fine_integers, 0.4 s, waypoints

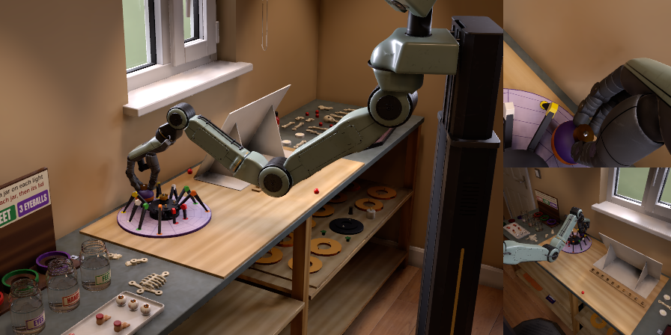R 805 -162 92, 0 0 -100, 98 -19 0, 18, tips 18 37 149, 32 73 150, 8 75 149, -13 52 67. Base. Camera 281 1857 979, 9 -92 -37, -100 -10 1
80482,-16219,9228,-24206,-20020,12,1843,1801,3674,14861,3197,7316,14977,781,7539,14889,-1336,5161,6726,0,0,0

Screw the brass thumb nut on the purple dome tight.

80443,-16319,9212,-24232,-19979,48,3296,1821,2878,14795,3120,8220,14903,773,8322,14938,-1336,5061,7176,0,0,-1
